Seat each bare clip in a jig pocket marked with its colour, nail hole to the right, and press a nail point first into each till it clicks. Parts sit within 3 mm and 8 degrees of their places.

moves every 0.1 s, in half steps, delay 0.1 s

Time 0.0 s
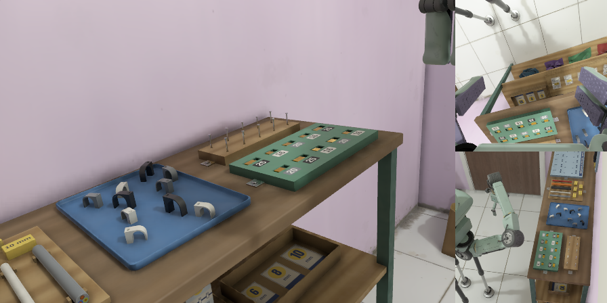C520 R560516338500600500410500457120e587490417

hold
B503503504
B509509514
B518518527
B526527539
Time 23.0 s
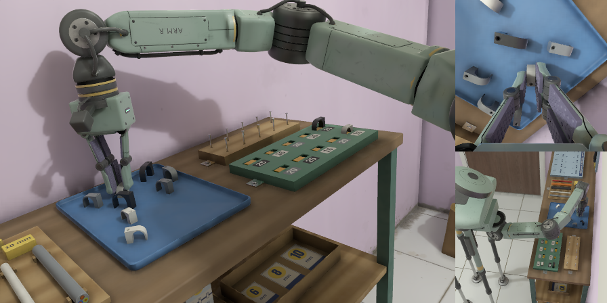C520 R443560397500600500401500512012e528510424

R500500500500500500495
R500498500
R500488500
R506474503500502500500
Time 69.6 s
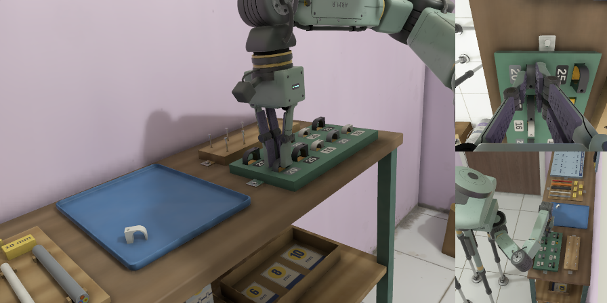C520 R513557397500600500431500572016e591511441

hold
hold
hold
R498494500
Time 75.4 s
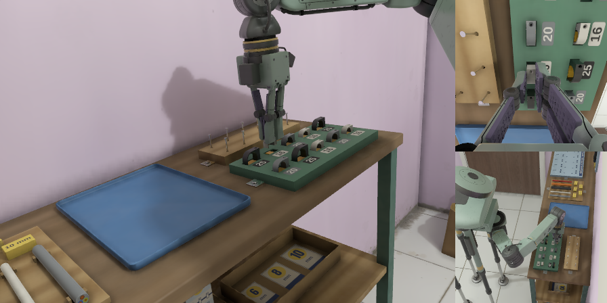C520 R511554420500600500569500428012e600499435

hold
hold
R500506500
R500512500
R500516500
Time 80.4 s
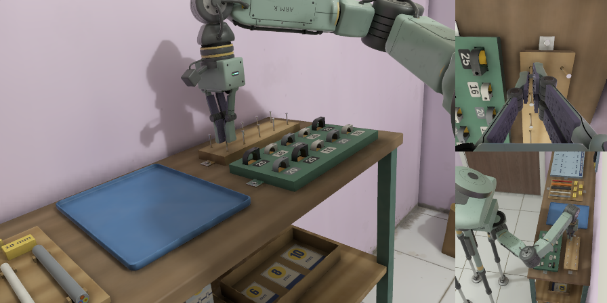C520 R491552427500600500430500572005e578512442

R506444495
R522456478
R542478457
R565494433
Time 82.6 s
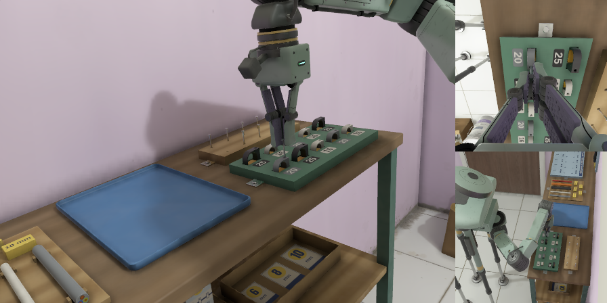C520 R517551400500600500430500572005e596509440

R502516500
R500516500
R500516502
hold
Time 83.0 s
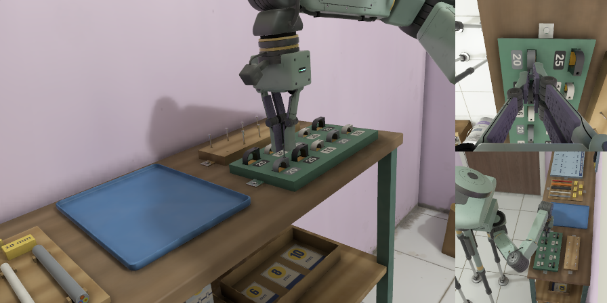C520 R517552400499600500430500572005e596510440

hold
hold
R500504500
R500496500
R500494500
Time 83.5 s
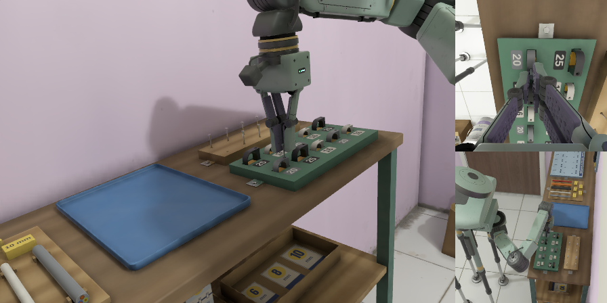C520 R517552400500600500430500572005e596510440

hold
hold
hold
R500504500
R500508500
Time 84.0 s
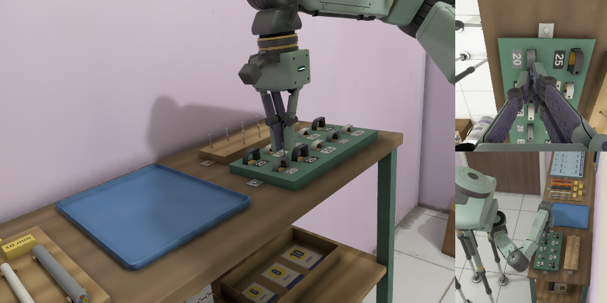C520 R517552400500600500430500572005e596509440

hold
hold
R500502500500502500514
hold
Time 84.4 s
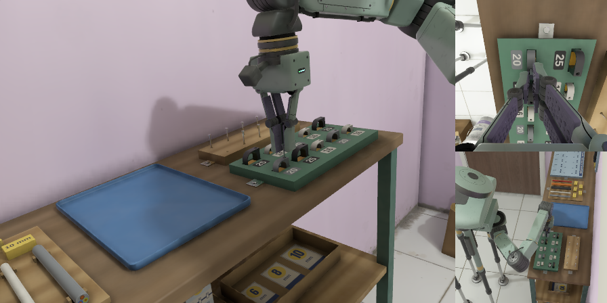C520 R517552400500600500431500572006e596510440

hold
hold
R500498500
R500488500
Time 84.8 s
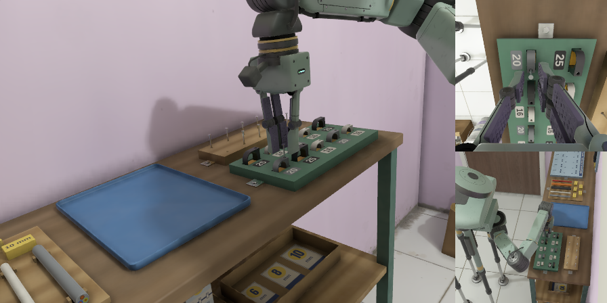C520 R517552400500600500431500572020e596510440

R500474502
R497464508
R490464519
R475478553
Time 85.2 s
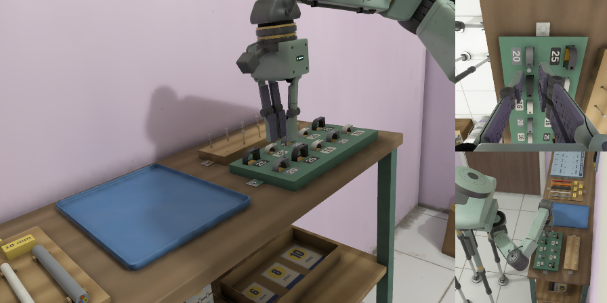C520 R516546402500600500431500572020e596507439

R459494587
R447502610e486492499
R446502618e481482496
R453504606e474494501
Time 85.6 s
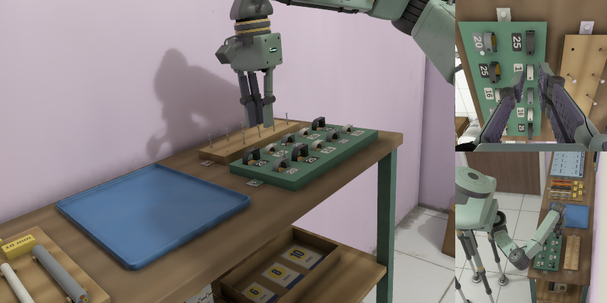C520 R506545424500600499431501572020e592506439

R463514582
R477532551
R490544521
R498540504
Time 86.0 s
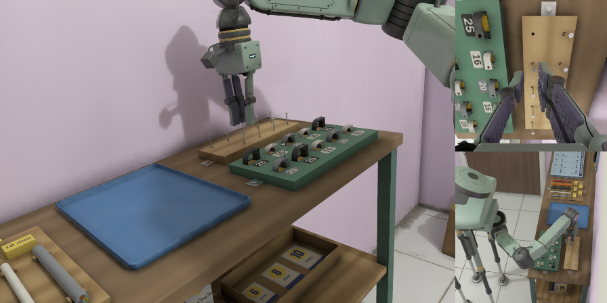C520 R500551436500600499431501572020e588510441

R500526500
R500512500
hold
hold
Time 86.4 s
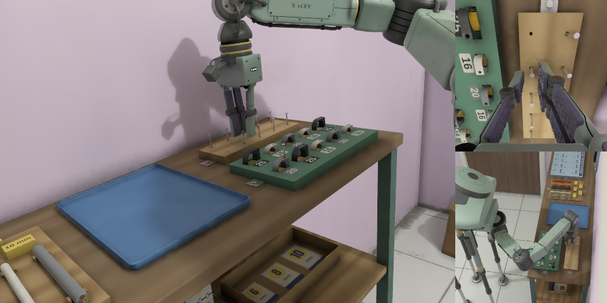C520 R500554436500600500431500572020e589511441

R500500500
hold
R500500500500500500480
hold
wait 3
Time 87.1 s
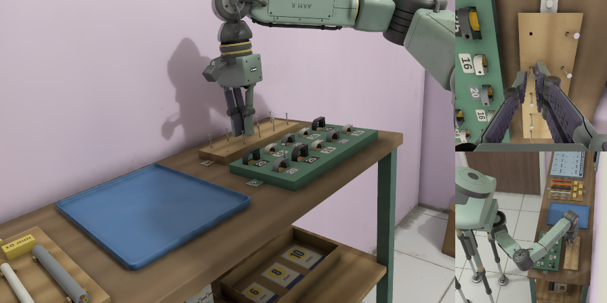C520 R500554436500600500431500572006e589511441

hold
hold
hold
R500494500
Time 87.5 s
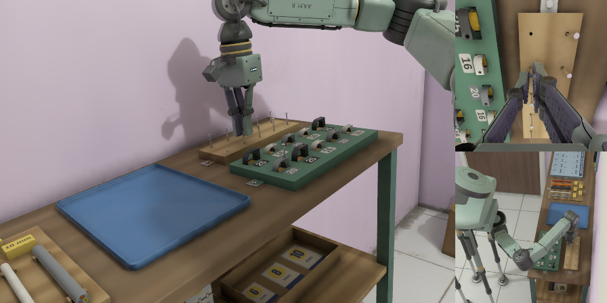C520 R500554436500600500431500572005e589511441

R500484500
R500466500
R502448500
R513450489
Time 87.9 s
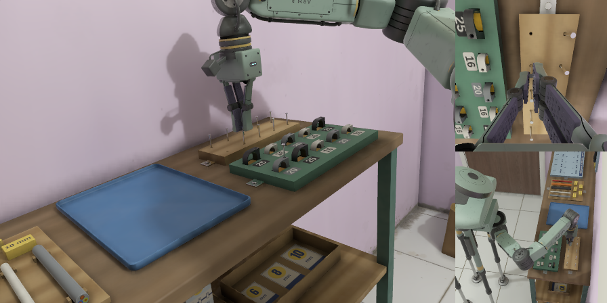C520 R500549436500600500431500572005e588508440

R533470468
R557486448
R579496427
R588500420
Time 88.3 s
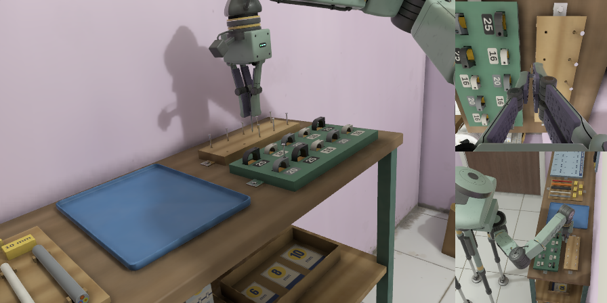C520 R509543428499600501431499572005e599505438

R586500420
R571502434
R544508459
R520510482
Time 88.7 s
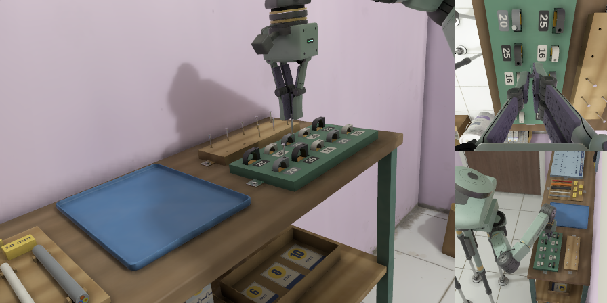C520 R526543412499600501431499572005e611506434

R505506493
hold
R500500500
hold
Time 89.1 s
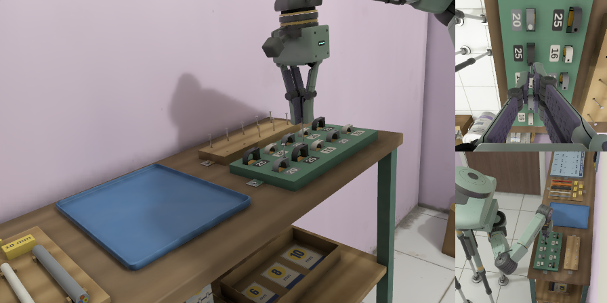C520 R527544411500600500431500572005e611507434

hold
R502504500
R502508500500498500500
R500512500
R498520500
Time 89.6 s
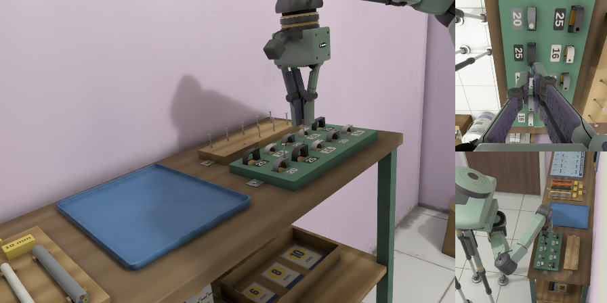C520 R528545411500600500430500572005e612508434

R498534500
R500538498
R500530500
R500520500
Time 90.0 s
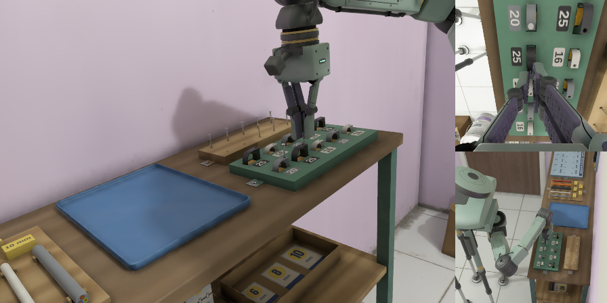C520 R527552411500600500430500572005e612511435

hold
R500510500
R502498500
R502492500
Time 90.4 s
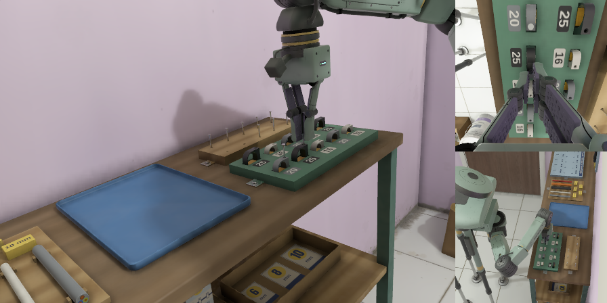C520 R527552411500600500430500572005e612511435

R500492500
R500496500
hold
hold
R500504500
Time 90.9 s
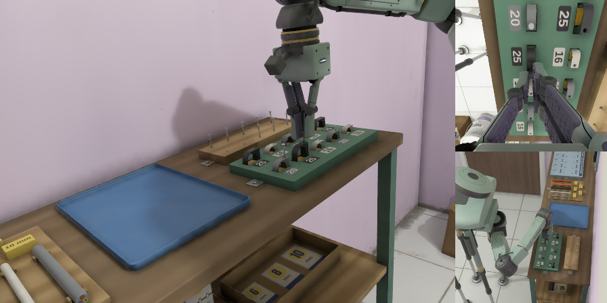C520 R527551411500600500430500572005e612510435

R500510500
hold
R500504500
hold
hold
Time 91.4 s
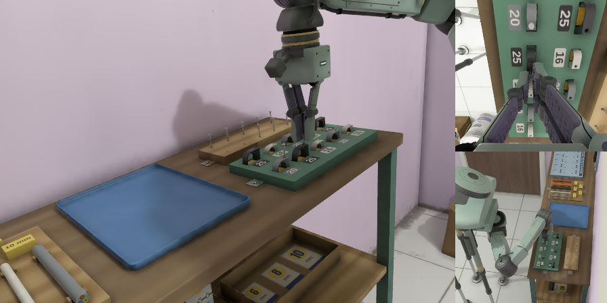C520 R527552411500600500430500572005e612511435

R500502500500500500514
hold
hold
hold
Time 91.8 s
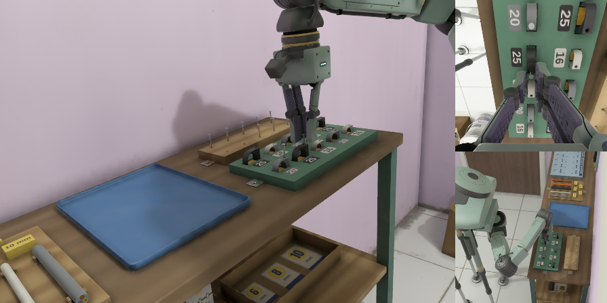C520 R527552411500600500430500572020e612511435

hold
hold
R500494500
R500480500
R498470504
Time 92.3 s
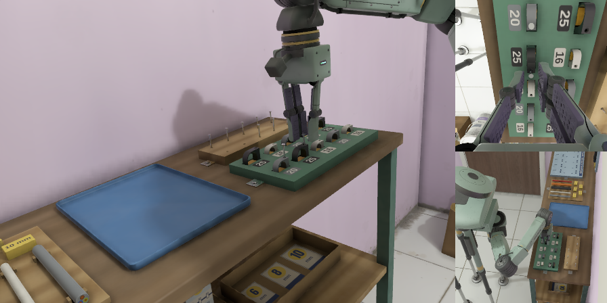C520 R527550411500600500430500572020e612510435

R495462511
R482470534
R463486568
R448498596
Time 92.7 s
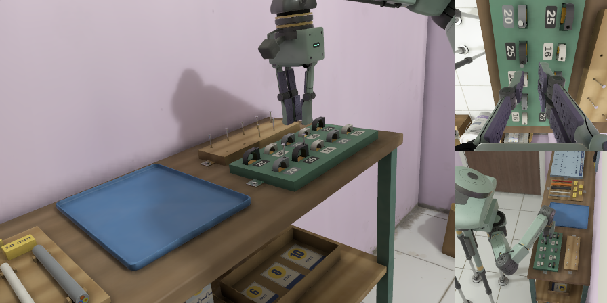C520 R525544416500600500430500572020e611508435

R439502609
R443504609
R452510594
R466524562e474498505
